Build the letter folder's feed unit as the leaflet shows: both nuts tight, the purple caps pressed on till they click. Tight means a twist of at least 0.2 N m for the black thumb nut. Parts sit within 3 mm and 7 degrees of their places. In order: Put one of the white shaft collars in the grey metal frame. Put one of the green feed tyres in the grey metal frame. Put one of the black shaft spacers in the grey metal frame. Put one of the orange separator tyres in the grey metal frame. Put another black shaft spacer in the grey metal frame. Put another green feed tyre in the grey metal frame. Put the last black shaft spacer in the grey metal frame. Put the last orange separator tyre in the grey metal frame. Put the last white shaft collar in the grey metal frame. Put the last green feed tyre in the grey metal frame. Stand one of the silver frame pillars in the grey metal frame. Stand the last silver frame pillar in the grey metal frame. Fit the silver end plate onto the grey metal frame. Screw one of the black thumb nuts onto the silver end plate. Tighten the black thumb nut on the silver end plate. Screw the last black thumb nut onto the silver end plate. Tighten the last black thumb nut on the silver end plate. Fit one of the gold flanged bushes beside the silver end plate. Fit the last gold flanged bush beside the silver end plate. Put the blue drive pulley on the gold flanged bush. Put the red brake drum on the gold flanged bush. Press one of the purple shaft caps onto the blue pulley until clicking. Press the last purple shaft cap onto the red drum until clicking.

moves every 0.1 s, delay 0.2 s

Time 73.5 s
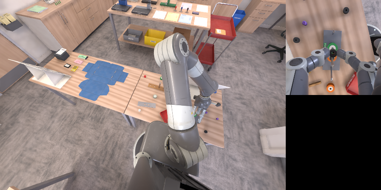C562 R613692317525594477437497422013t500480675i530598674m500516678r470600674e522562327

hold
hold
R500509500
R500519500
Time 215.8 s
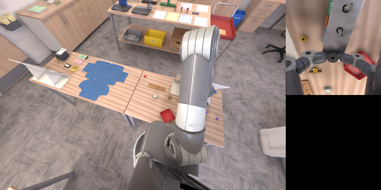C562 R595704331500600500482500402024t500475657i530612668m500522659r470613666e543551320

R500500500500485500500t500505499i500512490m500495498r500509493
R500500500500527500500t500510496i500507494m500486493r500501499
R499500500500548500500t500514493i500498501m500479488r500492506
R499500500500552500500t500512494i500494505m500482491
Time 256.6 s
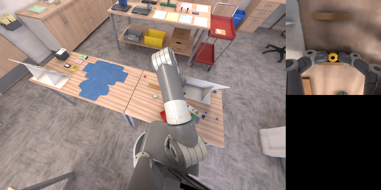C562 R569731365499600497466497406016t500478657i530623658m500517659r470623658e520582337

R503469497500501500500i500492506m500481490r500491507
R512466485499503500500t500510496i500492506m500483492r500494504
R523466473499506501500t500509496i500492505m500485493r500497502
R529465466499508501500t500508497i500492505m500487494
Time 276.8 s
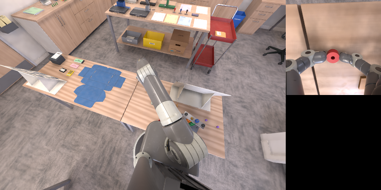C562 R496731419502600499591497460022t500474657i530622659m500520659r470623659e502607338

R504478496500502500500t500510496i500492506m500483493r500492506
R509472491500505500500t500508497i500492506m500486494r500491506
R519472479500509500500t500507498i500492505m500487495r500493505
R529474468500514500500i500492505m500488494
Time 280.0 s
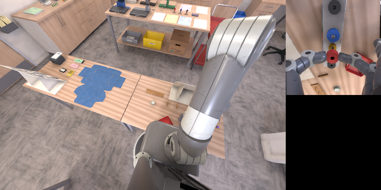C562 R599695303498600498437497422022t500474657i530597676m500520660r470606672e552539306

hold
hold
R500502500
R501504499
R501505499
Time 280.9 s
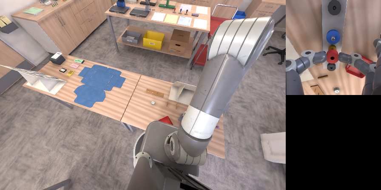C562 R599698303498600498437497422022t500474657i530597676m500520660r470606672e555541308

R500501500
R500500500
hold
R500501500
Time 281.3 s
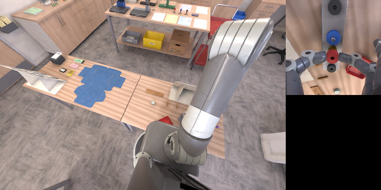C562 R599698303498600498437497422022t500474657i530597676m500520660r470606672e555542308

R500505500
R500510500t500504499m500493497r500502499
R500509500t500501500m500497499r500501500
R500505500t500499500m500501500
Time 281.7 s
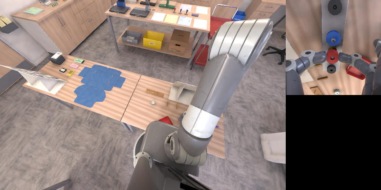C562 R599701303498600498437497422023t500474658i530597676m500520660r470606671e557543310

Rt500498500m500502500
Rt500497500m500503500
Rt500496500m500504500
Rt500496500i500512493m500506500r500509494
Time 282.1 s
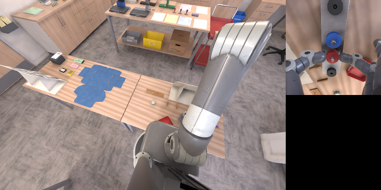C562 R599702303498600498437497422028t500472658i530597676m500523660r470605672e558544310

Rt500499500i500520488m500504500r500511492
Ri500520487r500509494
R500492500i500513490r500512491
R501482500
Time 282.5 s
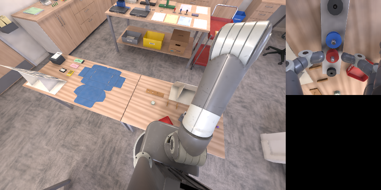C562 R599702303498600498437497422034t500470658i530615665m500527660r470613667e558544310

R513474501500496500500i500503497r500506495
R530471502500490500500t500503500i500509492m500498499r500505495
R545486502499486500500i500509493m500496498r500504497
R554508503499483500500t500502500i500509492m500498500r500503497e534520517
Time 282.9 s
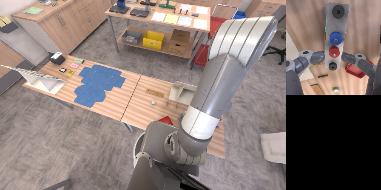C562 R608691304499600498446498416032t500471658i530618663m500526660r470621660e554539305

R556523504500482500500t500502499i500504496m500496498r500502498
R554529503500482500500t500500501i500502498m500500501r500502498
R552530502501483500500m500501501
R551531503501484499500i500501499
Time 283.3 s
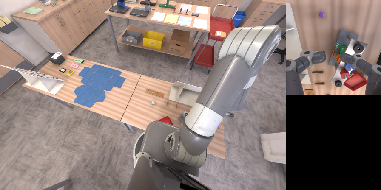C562 R629699305498600497467496406028t500473657i530624658m500523659r470624658e572550312

R537537502501488499500
R517543501501494499500t500501500
R504536500
R500524500
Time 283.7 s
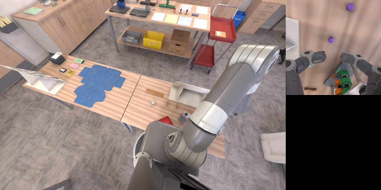C562 R644716306498600497485497401029t500472658i530624657m500525660r470625657e590565315

R500512501
R500504500
hold
R499500500
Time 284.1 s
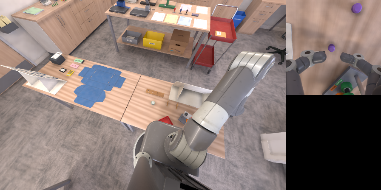C562 R645723306499600497485497401029t500473658i530624657m500525660r470625657e594569316

hold
hold
R501510501
R501519502
R501519501
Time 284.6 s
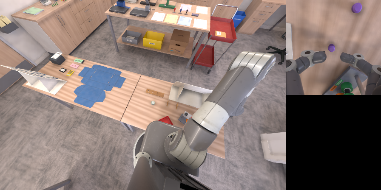C562 R645723306499600498485498401029t500473658i530624657m500525660r470625657e595570316

R501514501t500504500m500496500
R499509500
R500505500t500504498i500497502m500493497r500497502
R500502500t500502500i500501500m500497500r500501500
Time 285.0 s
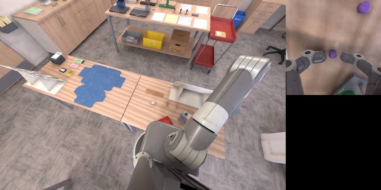C562 R645731306499600497485497401025t500475658i530624657m500523660r470625657e598575317

Rt500503500m500496501r500501499
Rt500503500m500497501
Rt500504500m500496500
Rt500501499i500499501m500497499
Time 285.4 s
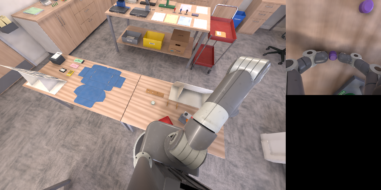C562 R645731306499600498485497401017t500478658i530625656m500518660r470624657e599576317

R500495500t500507496i500494505m500487493r500496504
R500488499t500513492i500493506m500478486r500493506
R500479500t500515491i500493506m500476485r500493506
R500470500t500515492i500492506r500492506
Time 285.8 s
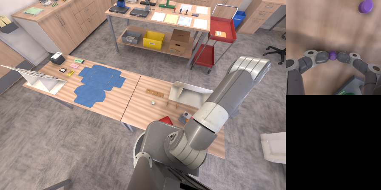C562 R645730306499600498485497401013t500480657i530622659m500515659r470623659e598574316

R498461498500501500500t500514493i500492506m500478487r500492506
R495456493500503500500t500513493i500492506m500479488r500492506
R485459482500508500500t500512494i500492505m500480489r500492505
R474464471500512501500i500492505r500492505
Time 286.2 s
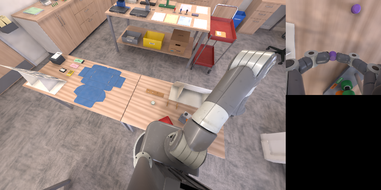C562 R644713305500600498482498402011t500481657i530612667m500515659r470612667e589562314

R465466471500515501500t500511495i500493504m500481490r500492505
R460466477500516500500i500493504m500482491r500492504
R454471488500516500500t500510495m500483491
R450477498500517501500i500496502m500484491r500496502
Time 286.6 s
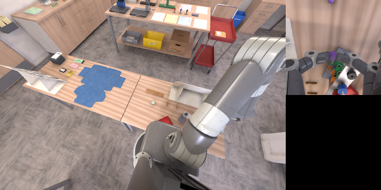C562 R630697294500600499462499408012t500480657i530602673m500515659r470602673e575546306

R453490507499516501500t500509496i500497501m500485492r500495502
R459503513499514501500i500497501
R473510512499510501500t500508496i500497501m500486492
R487512507500505501500i500497501m500486493e500504506
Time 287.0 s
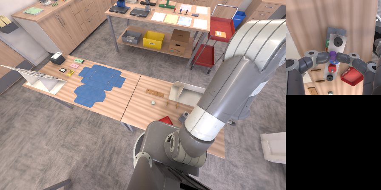C562 R612691295500600500443500418012t500480657i530598675m500515660r470596676e559538303

R495508503e505502502
R500502500500500500500e502500501
Re501500500
hold
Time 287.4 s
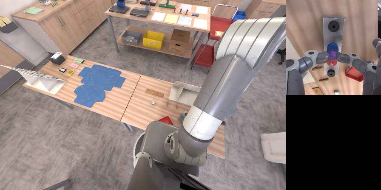C562 R606695298499600499437499422012t500480657i530595676m500515660r470594676e558540305

R500500500
R500502500
R500504501
R500504501
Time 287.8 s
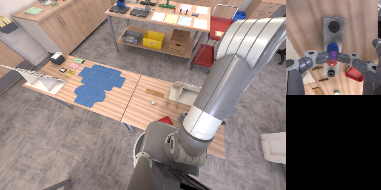C562 R606695298500600499437499422012t500480657i530594676m500515660r470594676e559540305

R500504500
R500504499
R500504500
R500504501
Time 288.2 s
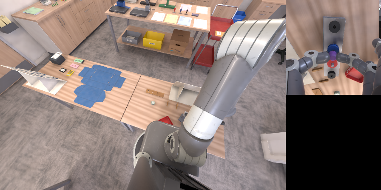C562 R606697298499600499437499422012t500480657i530594676m500515660r470594676e561541306

R500504500
hold
hold
R500502500
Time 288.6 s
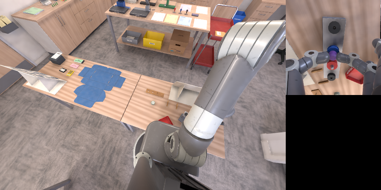C562 R607699298500600499437499422012t500480657i530594676m500515660r470594676e562542307

R500504500
R499504500
R499504501t500509496m500484492
R500504501t500510496m500482491
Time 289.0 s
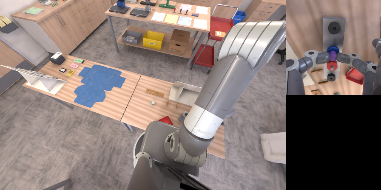C562 R607699298500600499437499422012t500480657i530594676m500515659r470594676e563542307

Rt500511495m500482490
Rm500480490
Rt500512494m500480489
Rt500509496m500484492
R500501501t500503499m500494498
R499499501t500499500m500500501
Rt500498500m500501500
